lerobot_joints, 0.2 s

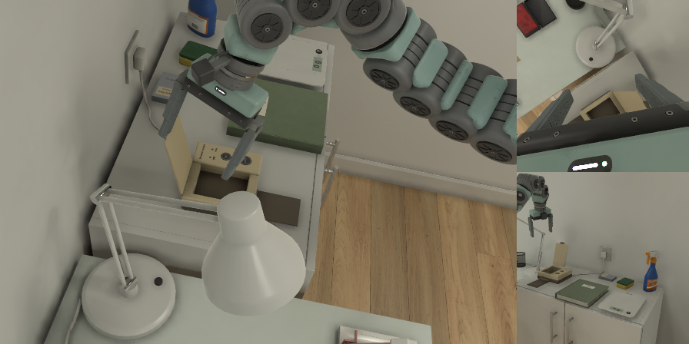R joints -29 18 29 18 51 -39 124, 755 60 251, 24 17 -96, 92 -35 17, 110. Torso joints 428. Base. Camera 670 646 898, -2 -66 -75, -98 -14 15
{"j1.pos": -29.4, "j2.pos": 17.8, "j3.pos": 29.0, "j4.pos": 18.3, "j5.pos": 51.4, "j6.pos": -38.9, "j7.pos": 124.0, "grip.pos": 100, "t1.pos": 428.1, "forward.pos": 0.0, "left.pos": 0.0, "turn_left.pos": 0.0}

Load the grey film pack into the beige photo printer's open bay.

{"j1.pos": -29.5, "j2.pos": 17.9, "j3.pos": 29.0, "j4.pos": 18.2, "j5.pos": 51.0, "j6.pos": -38.9, "j7.pos": 123.6, "grip.pos": 100, "t1.pos": 428.1, "forward.pos": 5.4, "left.pos": 1.1, "turn_left.pos": -0.9}
